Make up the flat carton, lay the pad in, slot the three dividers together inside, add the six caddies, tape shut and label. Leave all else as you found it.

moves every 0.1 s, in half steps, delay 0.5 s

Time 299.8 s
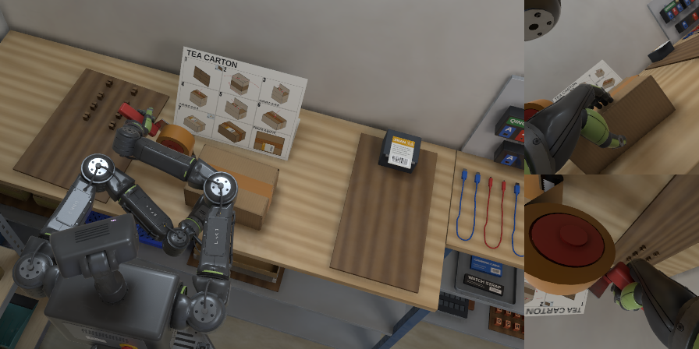C560 R438845505541501591463592515000t501551616i519531578m505542579r492527577l482527576e490826424 L491880441536579550454562436073t515497625i521410625m504408625r488409621l473407608e403840445

R531484489504498511500
R534476489505500514500
R533476490505500514500 Lm500529495
R533476490505500514500
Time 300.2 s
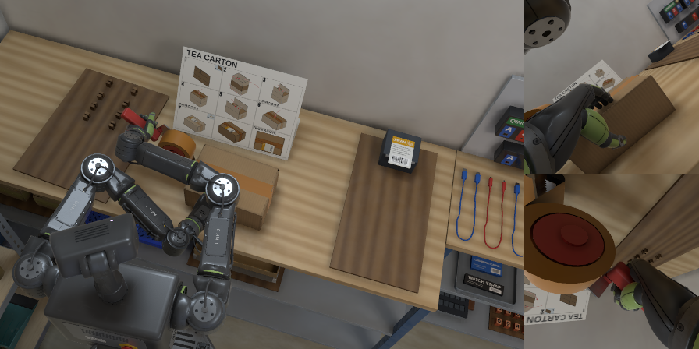C560 R439850504542501591461590517000t501551616i519531578m505542579r492527577l482527576e491829425 L491880441536579550454562436073t515497625i521410625m504408625r488409621l473407608e403840445

R531476489503500512500 Lm501529495
R527480491501498511500 Li500509500
R523484493501498508500
R515488494
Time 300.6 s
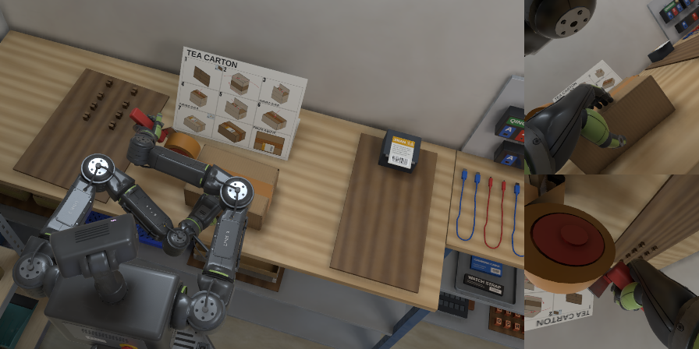C560 R445848502542502591449583521000t501551616i519531578m505542579r492527577l482527576e500831424 L491880441536579550454562436073t515497625i521410626m504408625r488409621l473407608e403840445

R507494498498500496500
Li500508500
hold
R503494500
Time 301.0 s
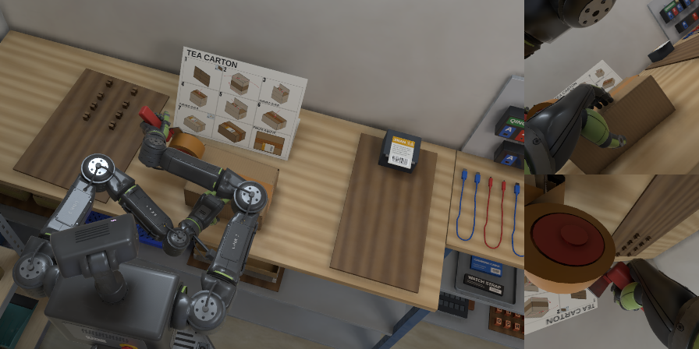C560 R450844500541504591438575525000t501551616i519531578m505542579r492527577l482527576e509832421 L491880441536579550454562436073t515497625i521410626m504408625r488409621l473407608e403840445

R489488504 Li499507501
R474478510496502492500
R462456513
R462436513497502498500e449458506
R481414505499502502500e467448497
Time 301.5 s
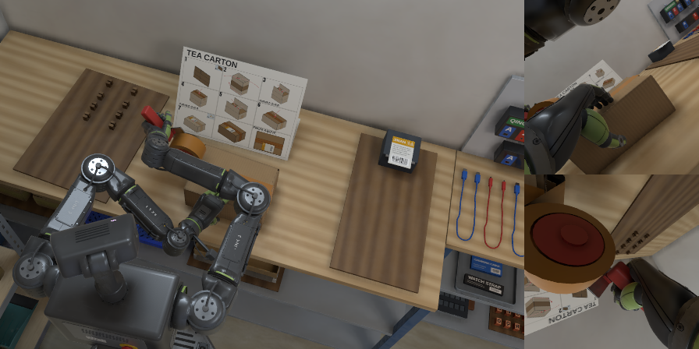C560 R451843500541504591437573526000t501551616i519531578m505542579r492527577l482527576e511833421 L491880441536579550454562436073t515497625i521410625m504408625r488409621l473407608e403840445

R508402496501500506500e493450489
R541410484503500510500 Li500507500
R569430473504500511500
R589458468503500512500
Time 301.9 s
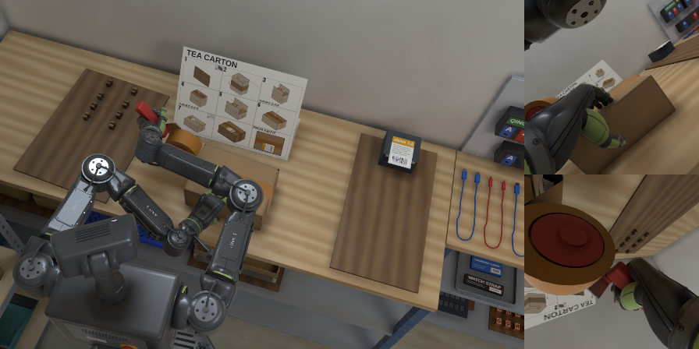C560 R446839502542503591439575526000t501551616i519531578m505542579r492527577l482527576e504829422 L492880441536579550454562436073t515497625i521410626m504408625r488409621l473407608e403840445

R597478464503500512500
R600488464503500512500
R598490463503500512500e589518451
R598490463503500512500e584518444 Li500506501
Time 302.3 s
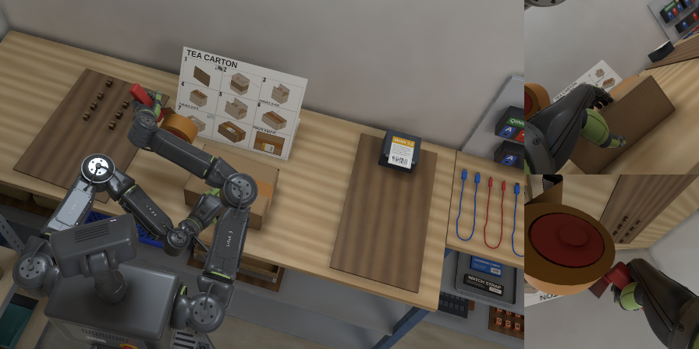C560 R447820502543504590436572528000t501551616i519531578m505542579r492527577l482527576e503820420 L491880441536579550454562436073t515497625i521410626m504408625r488409621l473407608e403840445

R598488463503500512500e580522441
R597488464503500512500e572524437
R597488464503502512500e565520434
R597490464502502514500 Li500506500
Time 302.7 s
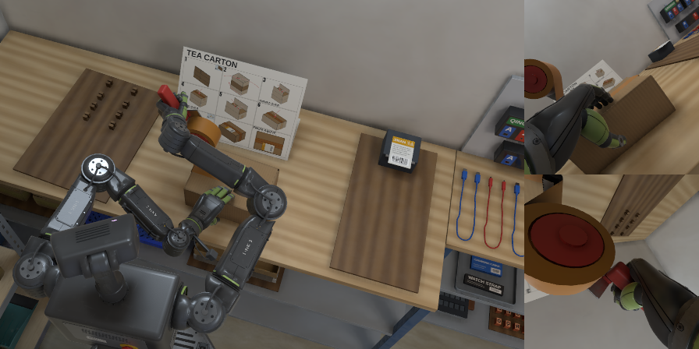C560 R467814494542504591429564530000t501551616i519531578m505542579r492527577l482527576e522823413 L492880441536579550454562436073t515497625i521410625m504408625r488409621l473407608e403840445

R597488464502500514500
R597492464503500512500
R597492464503500512500 Lm500529496
R597496464503500512500
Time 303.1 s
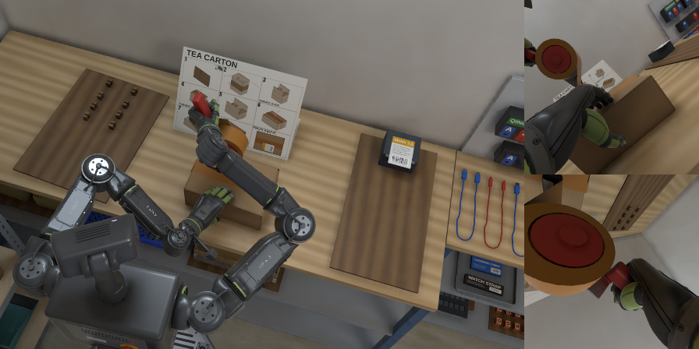C560 R488812487541505591423555532000t501551616i519531578m505542579r492527577l482527576e540828400 L492880441536579550454562436073t515497625i521410626m504408625r488409621l473407608e403840445

R597500464503502512500e534516412 Li500505501
R597504464503502512500
R597502464503500512500
R596504466502500514500
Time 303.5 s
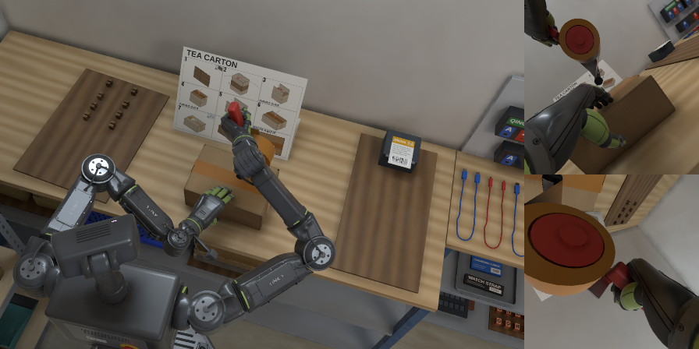C560 R510811479541506591418545534000t501551616i519531578m505542579r492527577l482527576e553834384 L492880441536579550455562436073t515497625i521410625m504408625r488409621l473407608e403840445

R587506467504500518500 Li501506500
R547506476506494541500 Lm502529495
R508504486512488565500
R507498491517494579500
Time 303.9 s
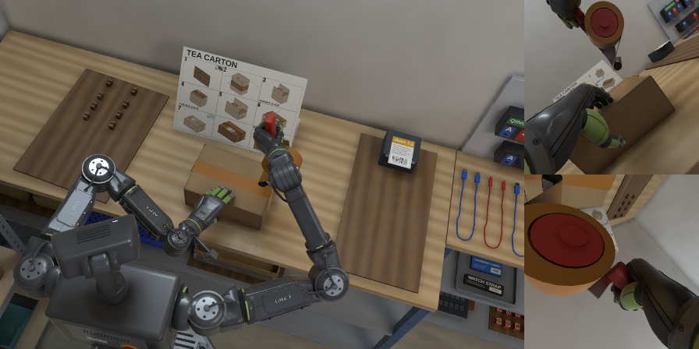C560 R532811471541506591414536536000t501551616i519531578m505542579r492527577l482527576e560838365 L492881440536579550454562436073t515497625i520409626m503408625r488409621l473407608e403840445

R530494488516504584500
R558496484515514585500 Li500505500
R580500482513522584500
R597510477511532580500
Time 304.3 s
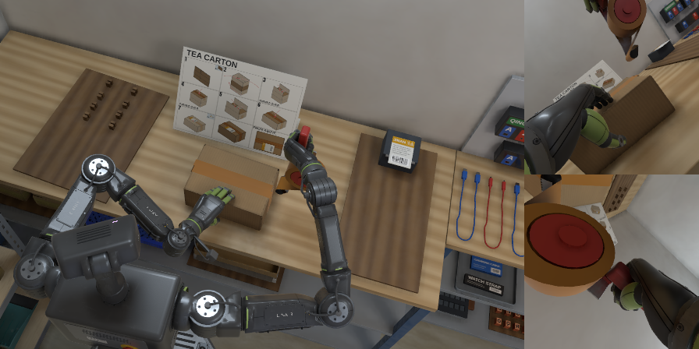C560 R549813464537510592408517535000t501551616i519531578m505542579r492527577l482527576e562841351 L492880440536579550454562436073t515497625i521410625m503408625r488409621l473407608e403840445

R609522471509538576500
R616540462504542572500 Li500505501
R623554454500546571500e492488455
R617568445498548567500e492500461
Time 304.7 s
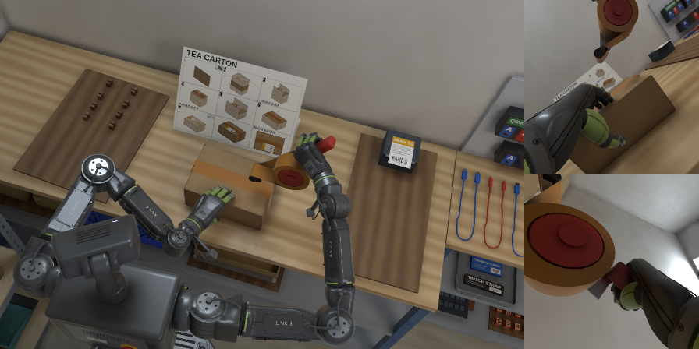C560 R555813461530518594416457535000t501551616i519531578m505542579r492527577l482527576e562843340 L491880441536579550455562436073t515497625i521410625m504408625r488409621l473407608e403840445

R619584433494552569500e490500461
R604592426492550562500e487488462
R582590427490548555500e488478470 Li499505500
R570592420488546554500
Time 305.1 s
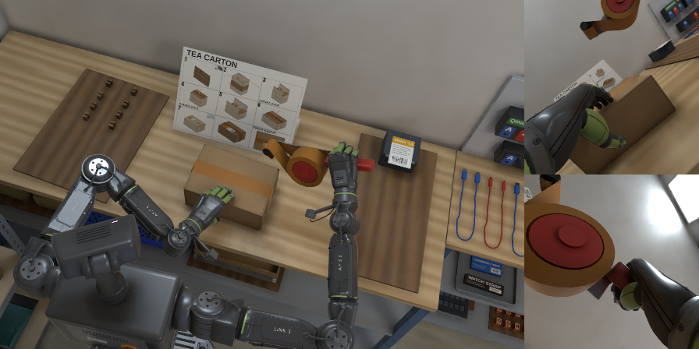C560 R579819455540531586463419546000t501551616i519531578m505542579r492527577l481527576e560839329 L491880441536579550455562436073t515497625i521410625m504408625r488409621l473407608e403840445

R558594413486546553500
R546596406485546552500 Lm501529495
R532596403483544550500
R519594398482544549500
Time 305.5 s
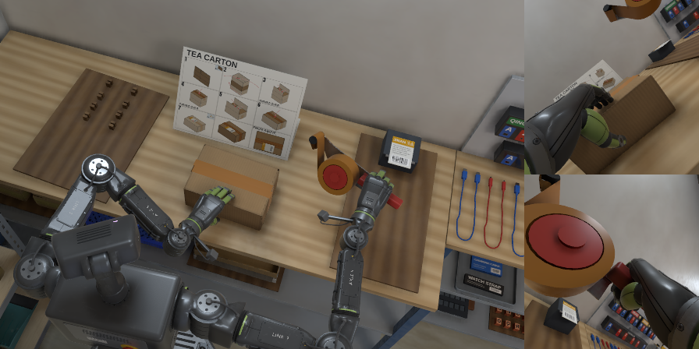C560 R604836440548554569520416551000t501551616i519531578m505542579r492527577l481527576e558838321 L492880441536579550455562436073t515497625i521410625m504408625r488409621l473407608e403840445

R507592394482544549500
R494588391482544549500 Li500504501
R481584391482542549500
R471570401483538545500e488486483
